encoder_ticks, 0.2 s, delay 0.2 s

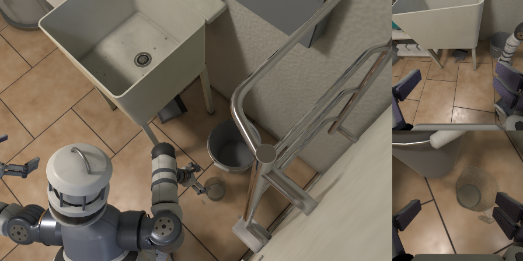R joints 120 -11 2 83 -106 -37 2, 408 -262 184, 17 -50 -85, -91 -42 6, 120. L joints 171 76 135 132 124 101 34, 312 233 851, 69 -32 -65, -54 -82 -18, 120. Torso joints 120. Camera 14 -420 1773, 37 12 -92, 6 -99 -10
3409,1928,2068,2995,840,1622,2071,120,3991,2916,3580,3555,3456,3196,2438,120,120

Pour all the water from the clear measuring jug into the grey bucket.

3315,1959,2046,2849,879,1648,1987,67,3991,2917,3579,3556,3455,3195,2438,120,120
